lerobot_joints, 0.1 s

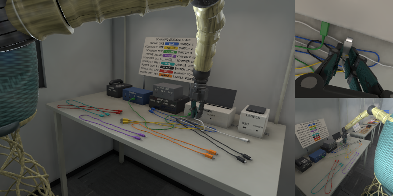R joints 111 40 33 84 -64 -52 24, 827 -390 838, 0 0 -100, 6 -100 0, 16. Torso joints 683. Base. Camera -67 -806 1188, 73 62 -27, 66 -75 4
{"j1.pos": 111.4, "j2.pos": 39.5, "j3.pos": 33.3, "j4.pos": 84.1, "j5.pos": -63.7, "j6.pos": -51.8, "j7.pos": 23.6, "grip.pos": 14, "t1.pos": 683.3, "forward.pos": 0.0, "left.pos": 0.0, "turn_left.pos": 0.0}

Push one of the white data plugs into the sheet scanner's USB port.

{"j1.pos": 110.4, "j2.pos": 39.1, "j3.pos": 33.6, "j4.pos": 83.1, "j5.pos": -63.4, "j6.pos": -50.9, "j7.pos": 23.2, "grip.pos": 0, "t1.pos": 683.3, "forward.pos": -0.1, "left.pos": 0.0, "turn_left.pos": 0.0}
